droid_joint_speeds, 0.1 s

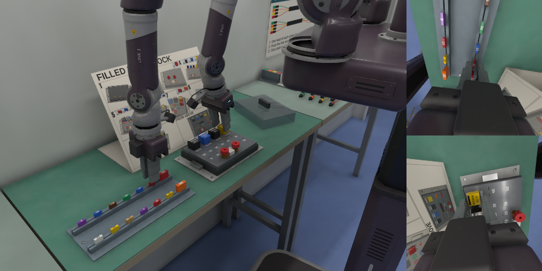R joints -37 84 -15 100 155 -23 -20, 373 2 69, -5 -24 -97, -99 16 1, 36. L joints 22 68 16 93 -2 2 61, 393 321 52, 0 0 -100, 99 -17 0, 16. Torso joints 880. Base. Camera -96 810 554, 48 -72 -49, -83 -56 1

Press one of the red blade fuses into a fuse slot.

[0.29, -0.31, 0.12, 0.44, -0.21, 0.23, -0.70, 0.62, -0.02, 0.14, -0.01, -0.14, 0.01, 0.03, 0.08, 0.82, 0.000, 0.000, 0.000, 0.00]
